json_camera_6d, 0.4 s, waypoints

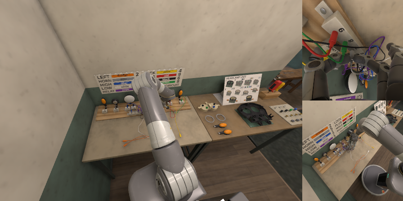R 13 76 1093, -47 44 76, -41 66 -63, 4, tips 0 -16 159, 30 95 176, 0 11 161, -30 94 176. Base. Camera 889, 0 -71 -71
{"arm": {"position": [0.013, 0.076, 1.093], "rotation": [0.781, 0.610, 0.133, -0.408, 0.659, -0.632], "gripper": 0.004, "thumb": [0.000, -0.016, 0.159], "index": [0.030, 0.095, 0.176], "middle": [0.000, 0.011, 0.161], "ring": [-0.030, 0.094, 0.176]}, "base": [0.000, 0.000, 0.000]}

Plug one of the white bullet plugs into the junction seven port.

{"arm": {"position": [0.013, 0.084, 1.100], "rotation": [0.781, 0.610, 0.130, -0.408, 0.658, -0.633], "gripper": 0.000, "thumb": [0.000, 0.001, 0.148], "index": [0.030, 0.095, 0.176], "middle": [0.000, -0.015, 0.143], "ring": [-0.030, 0.094, 0.176]}, "base": [0.000, 0.000, 0.000]}
